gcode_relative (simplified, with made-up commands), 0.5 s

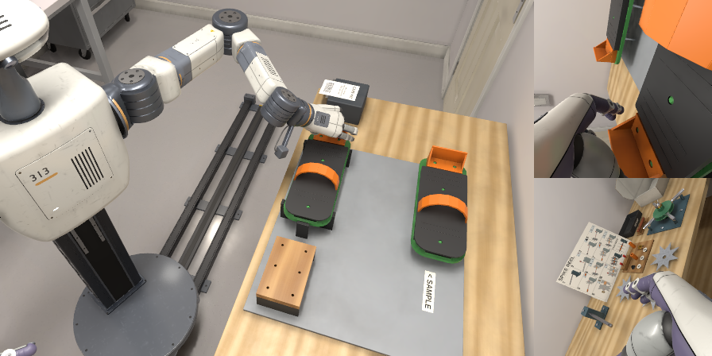R 484 -255 328, 64 74 -20, 69 -67 -29, 96, tips 15 -12 123, 21 106 124, 4 106 125, -13 107 122, -28 104 102. L 373 583 115, -24 62 -75, -91 -40 -4, 96, tips 15 13 123, 24 -107 124, 6 -107 125, -10 -41 60, -22 -41 54. Base. Camera 788 -139 880, -43 48 -76, 75 66 -1

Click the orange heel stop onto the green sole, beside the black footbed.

T2 G91 G1 X24.2 Y9.7 Z12.3 A-16.3 B-10.6 C-0.3 S96.0
T2 M100 (index) 0.1 1.0 0.0
T2 M100 (ring) 0.1 -0.3 2.4
T2 M100 (little) 1.1 1.0 4.4
